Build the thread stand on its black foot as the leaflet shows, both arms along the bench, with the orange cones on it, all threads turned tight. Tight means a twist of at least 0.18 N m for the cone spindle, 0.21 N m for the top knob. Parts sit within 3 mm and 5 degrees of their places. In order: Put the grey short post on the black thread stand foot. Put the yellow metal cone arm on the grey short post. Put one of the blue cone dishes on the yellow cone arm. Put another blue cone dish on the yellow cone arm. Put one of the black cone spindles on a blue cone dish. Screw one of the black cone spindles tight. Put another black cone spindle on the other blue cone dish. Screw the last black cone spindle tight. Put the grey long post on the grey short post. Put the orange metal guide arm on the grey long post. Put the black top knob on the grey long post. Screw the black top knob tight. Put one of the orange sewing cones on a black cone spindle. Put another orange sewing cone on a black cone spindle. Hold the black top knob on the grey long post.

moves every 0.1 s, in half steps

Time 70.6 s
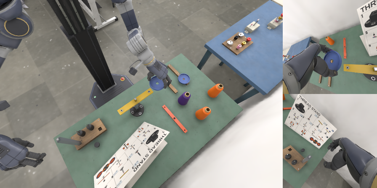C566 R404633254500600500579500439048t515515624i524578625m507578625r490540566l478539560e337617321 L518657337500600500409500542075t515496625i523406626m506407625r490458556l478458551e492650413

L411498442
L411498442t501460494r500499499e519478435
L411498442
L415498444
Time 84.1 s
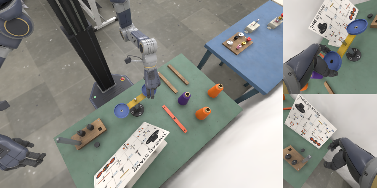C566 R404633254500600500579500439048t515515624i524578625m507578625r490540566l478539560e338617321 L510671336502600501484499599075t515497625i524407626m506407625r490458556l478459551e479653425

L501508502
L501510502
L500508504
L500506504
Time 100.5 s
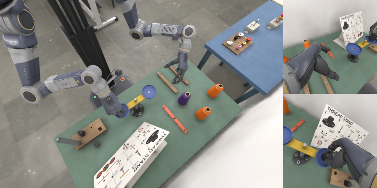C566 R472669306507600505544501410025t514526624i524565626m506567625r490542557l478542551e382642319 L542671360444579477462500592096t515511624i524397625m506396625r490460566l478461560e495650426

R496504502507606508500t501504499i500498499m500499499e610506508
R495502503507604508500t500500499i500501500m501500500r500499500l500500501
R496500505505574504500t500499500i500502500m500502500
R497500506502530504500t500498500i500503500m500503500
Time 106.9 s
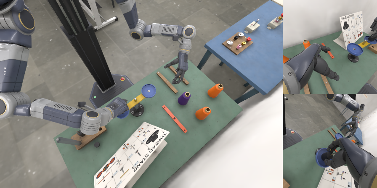C566 R472670306506600505556492583028t515525625i524567625m507568626r490540566l478539559e382613293 L542671359444579477462500592096t515511624i524397625m506396625r490460566l478461560e494650426

Rt502522493i498490497m499490496r500500498l501501498
Rt503531488i498486495m499485493r500500497
Rt502527490i498488496m499486494l501501497
Rt501519494i499490497m500488495r500500497
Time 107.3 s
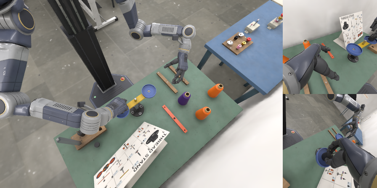C566 R472670306506600505556493583023t515529624i524565625m506568625r491540563l479540557e382613293 L542671360444579476462500592096t515511624i524397625m506396625r490460566l478461560e494650426

R498500501501520502500t501516495i499492498m500489496r500500497l500500498e485500501
R498500501504562503500t501514496i499493498m500490497l500500498
R496500502505590504500t501513497i499494499m500491498r499500497l500500498e428508519
R495500503505592504500i499495499l500501498e438506520
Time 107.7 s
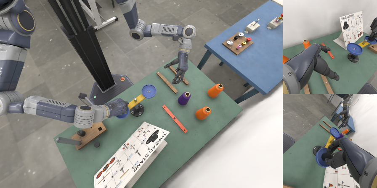C566 R472670306506600504579493561024t515527624i524565625m506567625r491540560l479540555e372614296 L542671359444579477462500592096t515511624i524397625m506396625r490460566l478461560e494650426

R497498504506586503500t501515496m500492497r500501497l500501498e454542541
R499500503506584503500l500501498e472572561
R500500500505584504500t501513497m499493498r500501498l500501498
R499498498505588504500t501511497i499496499m499492497r500501499e507570562
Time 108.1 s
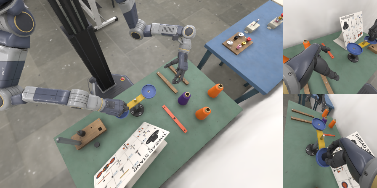C566 R472670307506600505600494500024t515527624i524565625m507568625r490541557l478541552e365626307 L542671359444579476462500592096t515511624i524397625m506396625r490460566l478461560e494650426

R497498499505594504500
R497498499506600506500t501510497m500492497r499502499
R496498497506604506500t501511497
R496500497506606506500t501514496i499494498m500492497e588542540
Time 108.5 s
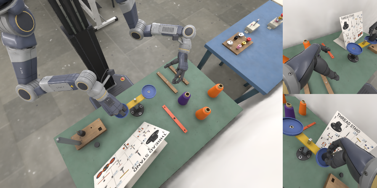C566 R472670307507600506567500426025t515527624i523565625m506568625r490543556l478542551e375643323 L542671360444579476462500592096t515511624i524397625m506396625r490460566l478461560e495650426

R496500497504606507500t501516496i499493498m500491497
R495500498504606507500t500510498i500496499m500494498e604500493
R495500498506606506500t500502500i500499500m500499500
R496498500505588504500t500499500i500502500m500502500
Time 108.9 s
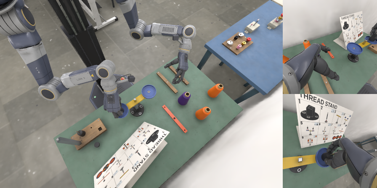C566 R472670306506600505492505400025t515526625i524565625m507567625r490543556l478542551e397644324 L542671360444579477462500592096t515511624i524397625m506396625r490460566l478461560e495650426

R495498503504546503500t500498499i500504500m500503500
R496498502500496500500t500497499i500504500m500504500
R496500500496444497500t500495500i499506500m500505500r500499501l500499501e448506497
R496500500495408496500i500505500r500499502l500500503
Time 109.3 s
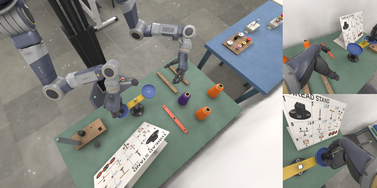C566 R472670306506600505491505401034t515522624i524570625m507572625r490543556l478542551e397644324 L542671360444579476462500592096t515511624i524397625m506396625r490460566l478461560e494650426

R496498502494396494500r500498506l500499504e400510514
R499498503493394495500r500499504l501497504
R501498502493394495500r500499507l501498504e408480487
R501498502494394494500l501499503
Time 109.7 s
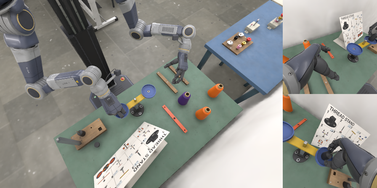C566 R472670307505600504566500424039t515520624i524573625m507574625r490541562l478539557e376644324 L542671360444579476462500592096t515511624i524397625m506396625r490460566l478461560e494650426

R498500501494396494500r500499503e428436432
R498500501494400494500r500500502l501500502
R496498500497406495500
R498498501497412495500
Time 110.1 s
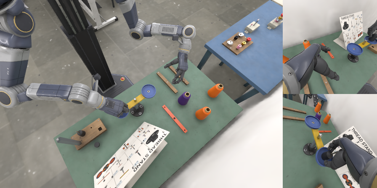C566 R471670307505600504600496491039t515520624i524574625m507574625r490540566l479539559e365628308 L542671359444579477462500592096t515511624i524397625m506396625r490460566l478461560e495650426

R500496500496414493500
R502496499496414493500
R501496502497408495500t500505500i500496500m500495500
R501496502495400496500
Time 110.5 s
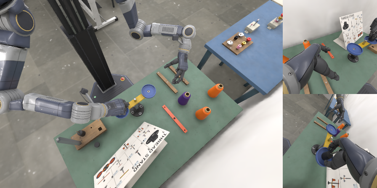C566 R471670306506600504588493547039t515520624i524573625m507574625r490540566l479539560e372618298 L542671359444579477462500592096t515511624i524397625m506396625r490460566l478461560e494650426

R501496502497418495500t500505500i500496500m500495500
R502496504498458496500t500504500i500496500m500495500
R499498503500510500500t500504500i500496500
R496500502502562504500t500504499i499499500m500498499e448514517
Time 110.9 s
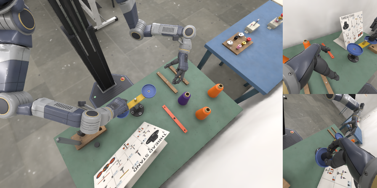C566 R472670306506600505561493579027t515525625i524567625m507568626r490540566l479539560e380617296 L542671359444579477462500592096t515511624i524397625m506396625r490460566l478461560e494650426

R496500500505592504500t502517495i499494498m499493497r500500497l500500498
R496498502506594503500t504529490i498488497m499488495e438534541
R498498501506588503500t504529489i498486496m499485494r500500497l501500497e455544547
R499500503505588504500t504528489i498484495m500484494r500500497l501501497
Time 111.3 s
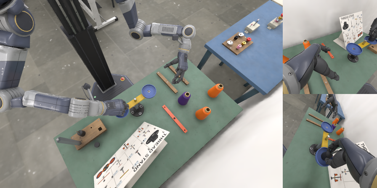C566 R471670306506600505597493522024t515529624i524568625m506567625r490540564l479539557e367624304 L542671360444579476462500592096t515511624i524397625m506396625r490460566l478461560e494650426

R501500502505588504500t503527490r500500497
R501498502505590504500t503525492i498486496m500486495r500500497l500500498
R498498501505596504500t503522493i498488497m499487495r500500497l500500498
R498500501505602504500t503517495i498492498m499490497l500500498
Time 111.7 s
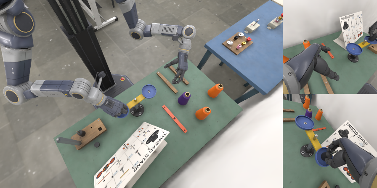C566 R472670307506600505589497454024t514528624i524567625m507567625r490540560l479540554e368637318 L542671359444579477462500592096t515511624i524397625m506396625r490460566l478461560e495650426

R498500501506604506500t503514496i499493498m499492497r500501497l500501498
R498500501507606508500t502511497i499494499m500493498l500501498e592534534
R496504502507606508500t502510498m500494498r500501498
R496502502506606506500t501505499i499497499m500497499r500500499e601496485
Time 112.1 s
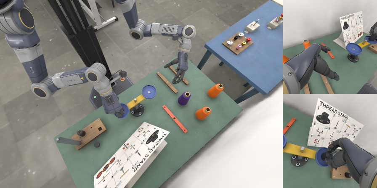C566 R472669306507600505528503404025t515527624i524567625m506566625r490541557l478541552e387646327 L542671360444579476462500592096t515511624i524397625m506396625r490460566l478461560e495650426

R496502502506606506500t500501500i500500499m499500500r500499501l500499501
R497500504506582506500t500500499i500502500m500502500
R497498504502538504500t500499499i500503500m500503500
R496498502501508502500t500497500i500504500m500504500
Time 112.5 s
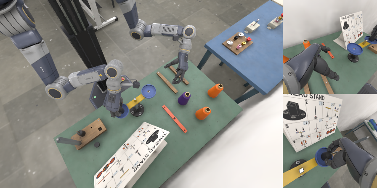C566 R472670307507600504471506405028t515525624i524569625m506569625r490540558l478540553e403644325 L542671359444579477462500592096t515511624i524397625m506396625r490460566l478461560e495650426

Rt500494500i500506500m500505500r500500502l501500502
Ri500503500r500499503l500500503
R498500501r500501504l500500503
Rr500500504
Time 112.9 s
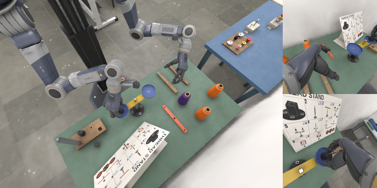C566 R472670307506600505471506405038t514520624i524574625m506573625r490540561l478540555e403644324 L542671360444579476462500592096t515511624i524397625m506396625r490460566l478461560e494650426

R498502501r500501503l501500502
R497502499499492498500r500500502
R497502499496456497500r500500502l500500502e458506498
R497500499495416496500r500500502l500500502
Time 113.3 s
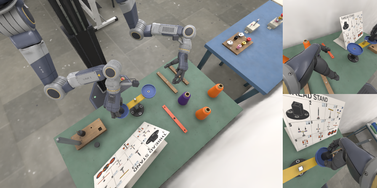C566 R472670306506600504486505401039t514520624i524573625m506574625r490540565l479540557e399644324 L542671360444579476462500592096t515511624i524397625m506396625r490460566l478461560e494650426

R496498500495398496500e403514519
R496498502493396495500e404506516
R499498503492396493500
R501498502494394494500l500499501e416470471
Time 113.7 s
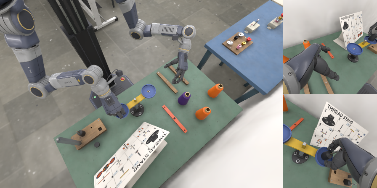C566 R472670307506600504561500420039t514520624i524573625m506574625r490540566l478540559e378646327 L542671360444579476462500592096t515511624i524397625m506396625r490460566l478461560e494650426

R500498500494396494500
R497500499494400494500
R496500500495404496500
R497498499495408496500
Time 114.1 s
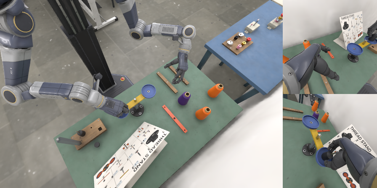C566 R471671307505600504599496486039t515520624i524573625m506574625r490540566l478539560e366632312 L542671359444579476462500592096t515511624i524397625m506396625r490460566l478461560e495650426

R499496498497408495500
R500496500497408495500
R501496502497408495500t500504501i500496501m500495500
R501496502494402494500
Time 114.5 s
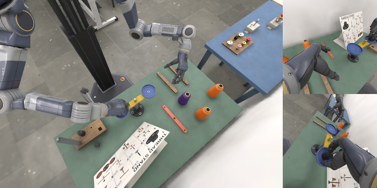C566 R471670306505600504584493553037t515520624i524573625m506573625r490540566l478539560e372621300 L542671359444579477462500592096t515511624i524397625m506396625r490460566l478461560e494650426

R501496502496412493500t500504500i500495500m500495500
R501496502498452496500t500505500i500495500m500495500
R500498500500504500500t500502499i500497499m500499499
R498500501502558504500t501513497i499493498m500495498r500500498l501501499e453514514
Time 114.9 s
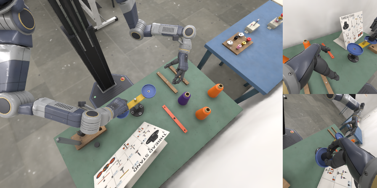C566 R472670306506600504560493580028t514524624i524567626m506567626r490540566l478539560e381618296 L542671359444579477462500592096t515511624i524397625m506396625r490460566l478461560e494650426

R496500500505590504500t503525492i498488496m500489495r500500497l501500497
R496498502506594503500t505532488i498484495m500486494l501500497
R498498501506590503500t505529489r500500497l501500497
R499498503505586504500t505528490m499486495r500500497l501501497
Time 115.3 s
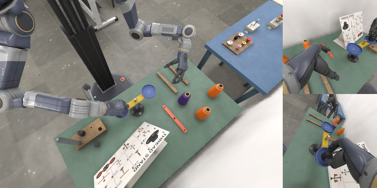C566 R471670306506600504597493523023t514528623i525566625m506567625r490540563l479539557e367623303 L542670360444579476462500592096t515511624i524397625m506396625r490460566l478461560e494650426

R499498503505584504500t504525491i497485495r500500497
R501500502505588504500t504522493i497487496m500488496r500500497l500500498
R500500500505594504500t504518495i498490497m500492497r500500497l500500498
R498498501506600503500t503514497i498492498m500494498l500500498
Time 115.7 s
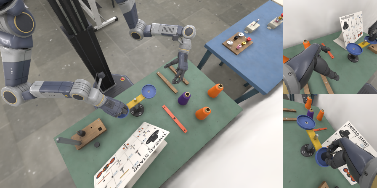C566 R472670306506600505594496465023t514527624i524566625m506566625r491540559l479540554e368636315 L542671359444579477462500592096t515511624i524397625m506396625r490460566l478461560e495650426

R498498501505604504500t503512497i499493498m500495498r499501498l500501498
R498500501506606506500t503511497e589540542
R496502502507606508500t502510498
R496504502507606508500t501506499i499496499m500497499e604498493
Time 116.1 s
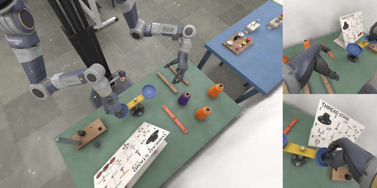C566 R472670306507600505541502409025t515526624i524566625m506566625r490541557l479541552e386646326 L542671360444579476462500592096t515511624i524397625m506396625r490460566l478461560e495650426

R496504502506606506500t500502500i499500500m500499500
R496500502505590504500t500499500i500502500m500502500
R497498504505548504500t500499500i500503500m500503500
R497498504501496502500t501497500i500504500m500504500
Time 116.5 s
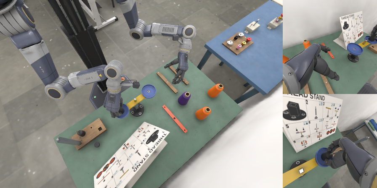C566 R472670306507600505471506405029t514524624i524568625m506568625r490541557l479541552e403643324 L542671359444579477462500592096t515511624i524397625m506396625r490460566l478461560e494650426

R496500500496444497500t501495500i500506500m500505500r500500502l500499501e448508497
R496500500494408497500
R496500500494396497500m500503500r500499506l500499505e401512515
R496498502493394495500t500499500e403500510
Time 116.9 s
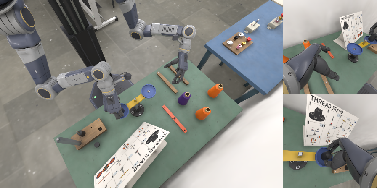C566 R472670306506600504529503404039t515520624i524574625m506573625r490540560l478540554e387646326 L542671360444579476462500592096t515511624i524397625m506396625r490460566l478461560e494650426

R499498503494394494500r500500503
R501498502494396494500r500500502l500500502e419462460
R498498501494398494500r500500502
R496502500495400496500r500500502l501500502
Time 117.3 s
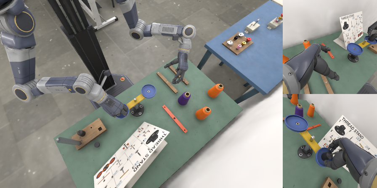C566 R472670307505600504589497455039t515519624i524574625m506574625r490540564l478539558e369638318 L542671360444579476462500592096t515511624i524397625m506396625r490460566l478461560e495650426

R497500499495406496500r500500502
R497498499497412495500
R500498500497412495500l500500501
R502496499495412496500
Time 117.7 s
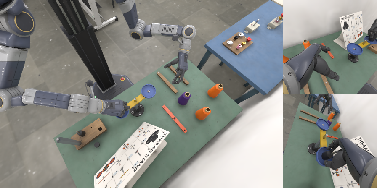C566 R471671306505600504597494523039t515519624i524574625m506574625r490540566l479539559e367622303 L542671359444579477462500592096t515511624i524397625m506396625r490460566l478461560e495650426

R501496502495410496500t500505500i500495500m500496500
R501496502496402493500
R501496502496416493500t500505500i500495500m500496500
R502496504498458496500t500504500i500495500m500496500
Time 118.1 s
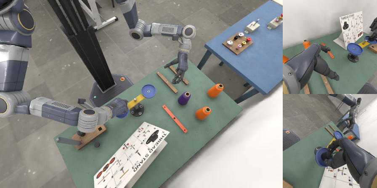C566 R472670306506600504561493579030t515524624i524569625m506570625r490540566l479539560e380618296 L542671359444579477462500592096t515511624i524397625m506396625r490460566l478461560e494650426

R499498503500488500500t500504500m500496500
Rt501506499i499498500m500498500
Rt502520494i498492497m500492497r500500497l500500498
Rt503532488i498486495m500486494l501500497
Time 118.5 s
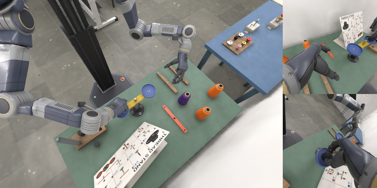C566 R472670306506600505556493582026t515526624i524567625m506568625r490540566l479539560e382617295 L542671360444579476462500592096t515511624i524397625m506396625r490460566l478461560e494650426

Rt503531488i498485495m500485494r500500497
Rt503528489r500500497l501501497
R498498501500504500500t502525491i498486496m499487495r500500497
R498500501501538502500t502522493i498488497m499488496r500500497l500500498e468506508
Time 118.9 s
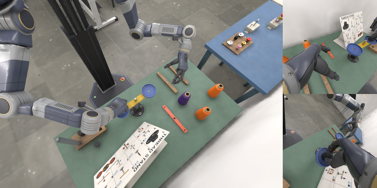C566 R472670306506600505557493582023t515529624i524566625m506567625r490540561l479540555e382617296 L542671359444579477462500592096t515511624i524397625m506396625r490460566l478461560e494650426

R496500502505578504500t501519494i498490498m499490497r500500497l500500498
R496500500505594504500t502516495i499492498m500492497l500500498
R496500502505594504500t501513497i499494499m500494498r500501497l500501498e446542548
R499498503506592503500t501510497i499495498m500495498l500501498
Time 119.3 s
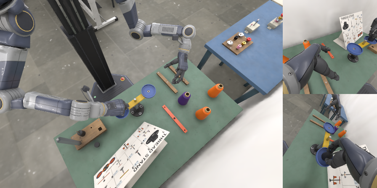C566 R471670306506600504595493530024t514528624i524566625m506568625r490540558l479540553e368623303 L542670360444579476462500592096t515511624i524397625m506396625r490460566l478461560e494650426

R501498502505590504500t501509498i499496499e481550554
R500500500505588504500t502509498r500501499l500501499
R499498498505594504500t502512497i499494499m500494498
R497498499505600504500t503517495i499492498m500492497r500502499
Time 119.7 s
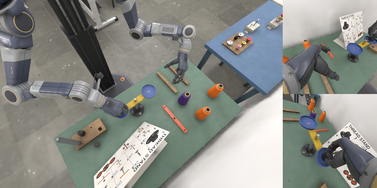C566 R472670307506600505592496462025t514527624i524566625m506568625r490541557l478542551e368637317 L542671359444579477462500592096t515511624i524397625m506396625r490460566l478461560e494650426

R497500499506604506500
R497502499507604508500m500491498e585542542
R496502500507604508500t502516496
R496502500506602506500t501513497i499493498m500493498e594500487
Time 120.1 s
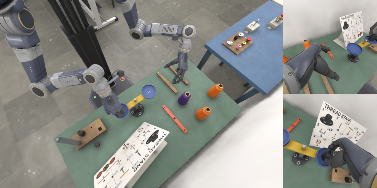C566 R472670306507600505537502407024t515527624i524566625m506567625r490543556l478542551e385647328 L542671360444579476462500592096t515511624i524397625m506396625r490460566l478461560e495650426

R496502500506602506500t500505499i499498500m500498499
R496500500506600506500t500500499i500501500m500501500
R496498502503566505500t500499500i500502500m500503500
R496498502501518502500t500498500i500504500m500504500
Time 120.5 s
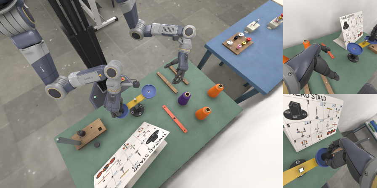C566 R472670306506600504471506404028t515525624i524567625m506569625r490543556l478542551e403644325 L542671359444579477462500592096t515511624i524397625m506396625r490460566l478461560e495650426

R496500500499464498500t500497500i500504500m500504500e464504497
R496500500495418496500t500495500i500506500m500504500r500498503l500500502
R496500500494398494500m500502500r500498506l500499503e403516519
R496498502493394495500i499503500m500501500r500498506l500499503
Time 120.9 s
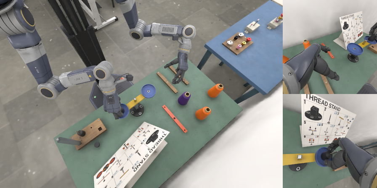C566 R472670306506600505521503402037t515521624i524573626m506573625r490541559l478541553e389646327 L542671360444579476462500592096t515511624i524397625m506396625r490460566l478461560e494650426

R499498503493394495500r500500502l501498505e411496508
R501498502494394494500r500500502
R500498500494396494500r500500502l501499504e426454445
R498498501494398494500l500500502
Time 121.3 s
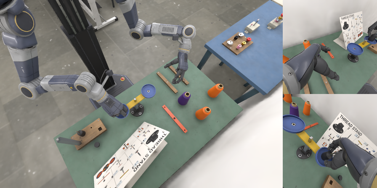C566 R472670306505600504585498448039t515520624i523574625m506573625r490540563l479539558e371641323 L542671360444579476462500592096t515511624i524397625m506396625r490460566l478461560e495650426

R496500502494402494500r500500502
R498498501497406495500r500500502l500500501
R498498501497408495500
R500496500496410493500
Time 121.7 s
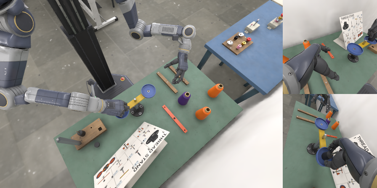C566 R471671306505600504598494518039t515520624i523574625m506573625r490540565l479539559e367626305 L542671359444579477462500592096t515511624i524397625m506396625r490460566l478461560e495650426

R500496500494408494500t500505500i500495500m500495500
R501496502495402496500
R501496502497410495500i500495500m500495500
R501496502498448496500t500504500i500495500m500496500
